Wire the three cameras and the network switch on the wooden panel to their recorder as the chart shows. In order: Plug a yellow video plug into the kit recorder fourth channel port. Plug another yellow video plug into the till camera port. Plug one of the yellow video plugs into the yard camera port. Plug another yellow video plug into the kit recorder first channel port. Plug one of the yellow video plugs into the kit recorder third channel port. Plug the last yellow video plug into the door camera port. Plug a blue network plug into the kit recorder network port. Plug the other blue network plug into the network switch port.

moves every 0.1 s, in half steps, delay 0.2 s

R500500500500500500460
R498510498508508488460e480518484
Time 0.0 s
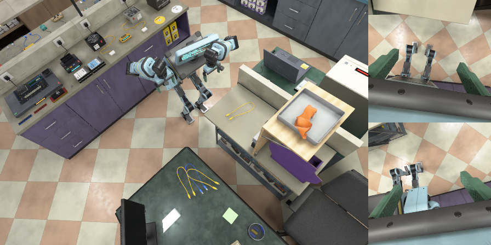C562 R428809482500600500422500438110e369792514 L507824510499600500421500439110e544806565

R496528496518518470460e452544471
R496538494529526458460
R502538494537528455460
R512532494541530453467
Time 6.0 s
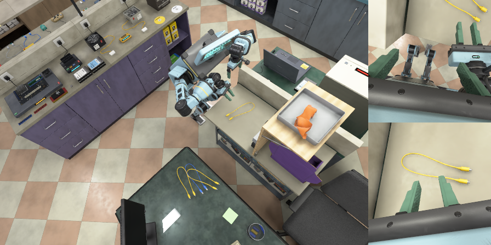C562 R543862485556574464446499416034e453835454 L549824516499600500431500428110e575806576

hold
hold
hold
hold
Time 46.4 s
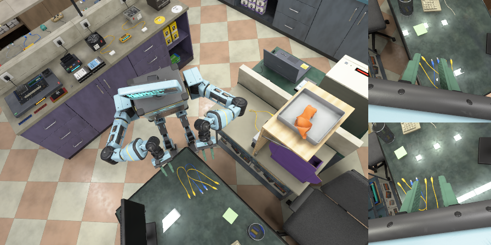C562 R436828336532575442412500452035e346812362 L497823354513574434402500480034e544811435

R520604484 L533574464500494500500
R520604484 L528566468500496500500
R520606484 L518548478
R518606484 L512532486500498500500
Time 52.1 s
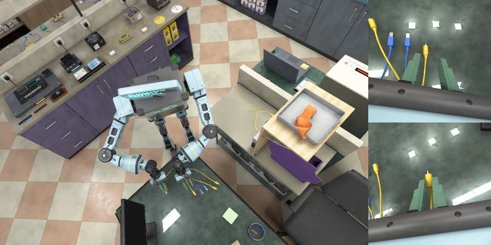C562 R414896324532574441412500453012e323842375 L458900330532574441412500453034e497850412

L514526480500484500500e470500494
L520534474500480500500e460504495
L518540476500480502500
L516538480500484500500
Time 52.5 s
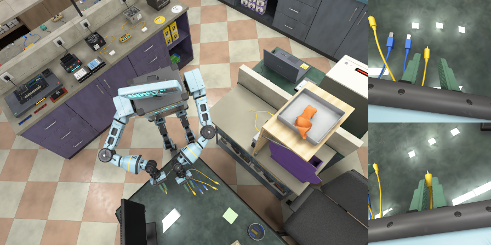C562 R414896324532574441412500453012e323842375 L460904326537574444416500445034e493850411

L510534488500490500500
L504528494500494500500
L502520498
L500512500
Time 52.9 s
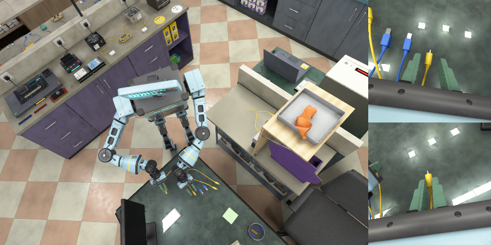C562 R414896324532574441412500453012e323842375 L463913322542574448423500436034e484852411

L500508500
hold
L500500500
L500500500500500500466
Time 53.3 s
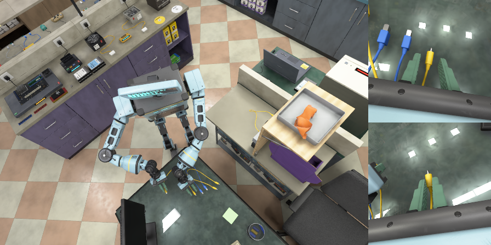C562 R414896324532574441412500453012e323842375 L463915322543574448423500436034e481853411

hold
hold
hold
hold
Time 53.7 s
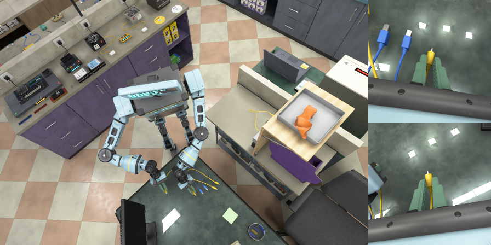C562 R414896324532574441412500453012e323842375 L463915322543574448423500436012e481853411

hold
R502488504 L500488500
R504474508 L502476500
R506452514 L504456504500502500500
R508436518 L506442510500504500500
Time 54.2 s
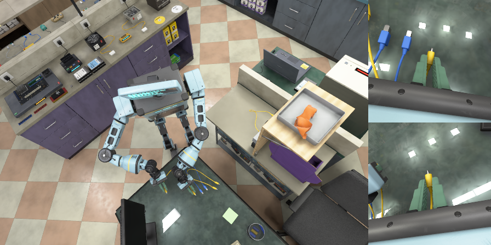C562 R414894325532574441412500453012e323841375 L463913322543574448423500436011e482853411

R510422522498500500500 L510428518500506500500e562474497
R510414524e500462488 L516422528500510500500e574470501
R510410524500498500500e502456488 L519418534500512500500e578472509
R512410526e506460488 L521418540500514500500e576472513
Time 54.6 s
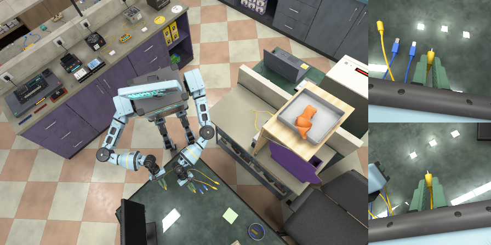C562 R416880329532574441412500453012e322837373 L465900325541574446420500439011e492850411

R514412530e510464486 L523418542502514500500e574470515
R516414532e516462486 L523418542502514500500e568468515
R517416536500498500500e520462484 L523416542500514500500e564466517
R517420540e522462486 L523418544500516500500e560464521
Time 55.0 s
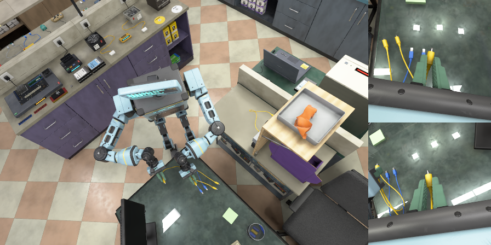C562 R418860336533574441412500452012e323828371 L469882334534574442414500448011e509843413

R517428542 L523420546502516500500e558464525
R517436540500498500500 L525420548502518500500e558464527
R514458532 L527430554502520500500e560468533
R510472520 L529432558500520500500e561468541
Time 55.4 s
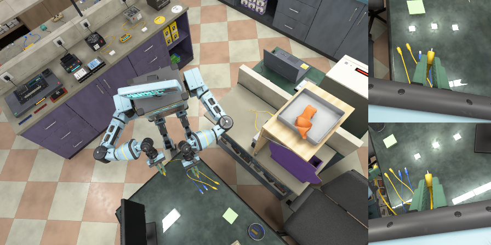C562 R421844344533574441413500451012e328820367 L474864345527574439409500460011e522835418

R506484508 L529434560500520500500
L529438560500522500500
L529444558502520500500
L525448550502518500500
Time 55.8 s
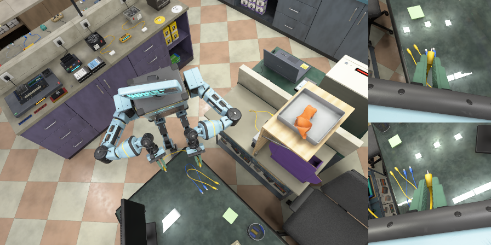C562 R423838348533574441413499450012e331816366 L480849358517574435403500474011e535829426

L517462536500514500500
L512476524500510500500
L506488510
hold
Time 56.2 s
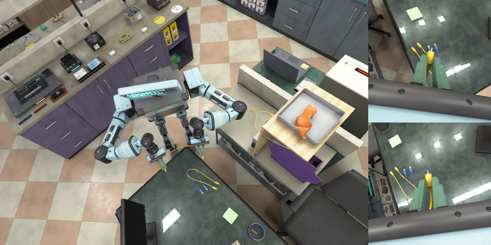C562 R423838348533574441413499450012e331816366 L485839368509574433401500486011e544824436

L500500500
hold
Le502490502
Le508470506
Le510452510
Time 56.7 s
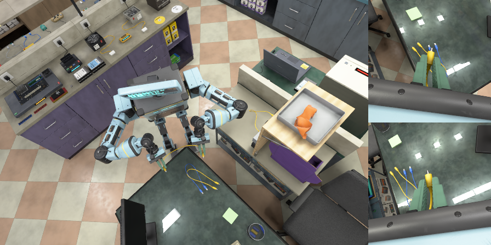C562 R423838348533574441413499450012e331816366 L486838369508574434401500488011e546823438

Le508446510
L500498500e508444512
Le506444512
L500498500500502500500e502442512
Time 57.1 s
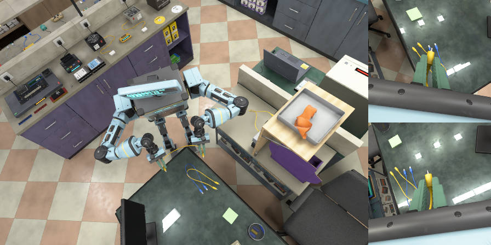C562 R423838348533574441413499450012e331816366 L486838369509574433401500487011e547814439

Le500444512
Le498444512
Le494446510
Le490444508
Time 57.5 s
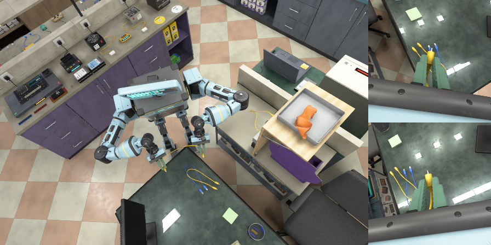C562 R423838348533574441413499450012e331816366 L486838369508574433401500488011e548802442

Re500500500 Le488444508
Re500498500 Le484428512
Le480416516
L502496500500500498500
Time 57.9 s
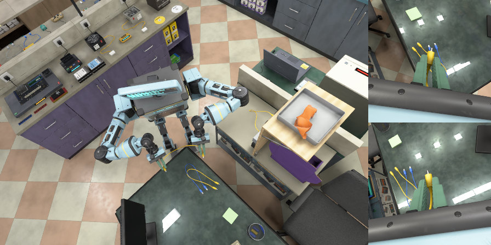C562 R423838348533574441413499450012e331816366 L486838369508574434401500488011e548795443

hold
hold
R500500500
hold
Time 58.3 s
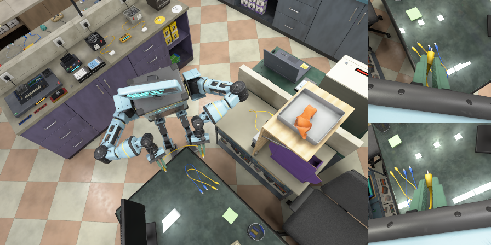C562 R423838348533574441413499450012e331816366 L486838369508574434401500488011e545785445

hold
B499502506
L500500500 B495507519
B491512536
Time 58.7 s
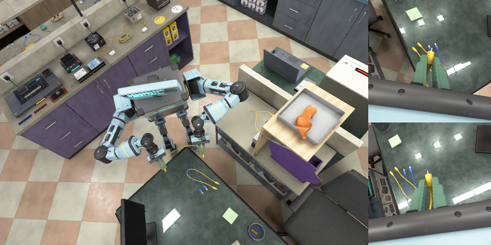C562 R423838348533574441413499450012e331816366 L486838369508574434401500488011e545785445

R504498506500500500500 B487517551
B485520562
B484521565
B484521565
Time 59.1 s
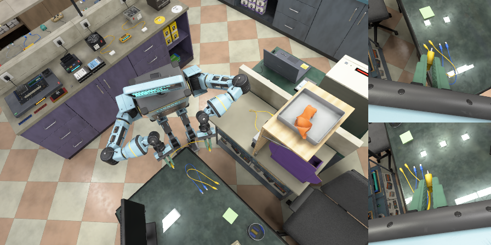C562 R435839352538574444417500444012e346816363 L496838378513575435402500480011e551785463

B485519559
B488516550
B492512535
B496506519
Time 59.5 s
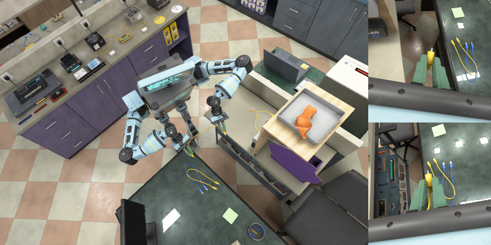C562 R469838372549574454431500427012e376816362 L523838409527574439409500460011e557785500

B498503510
B498506517
B497513533
B495520549
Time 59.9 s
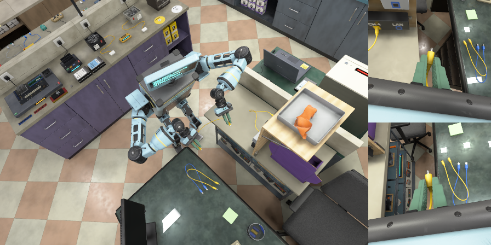C562 R479838379552574457437499423012e387816363 L530838421531574441412500453011e558785514

B493525560
B491527566
B491526565
B493523560
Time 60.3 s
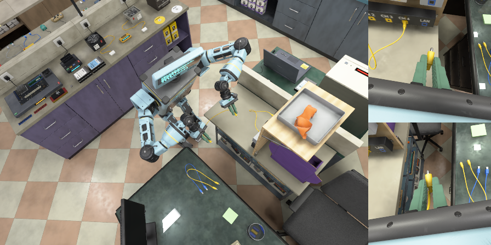C562 R499839394557574465448500414012e410816366 L544838442539574446419500441011e559785538

B495519549
B496514535
B498507519
hold
